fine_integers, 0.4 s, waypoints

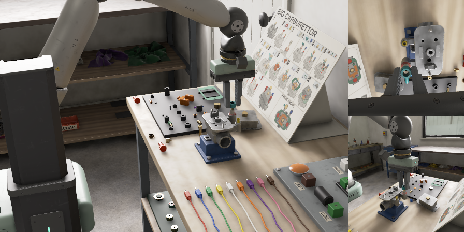R 63 -527 984, 0 0 -100, 0 100 0, 20. Camera -1285 -23 1649, 87 -22 -44, -26 -96 -3
6327,-52702,98370,15,-31374,9,1958

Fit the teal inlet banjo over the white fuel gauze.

6315,-52688,97929,48,-31363,36,1668
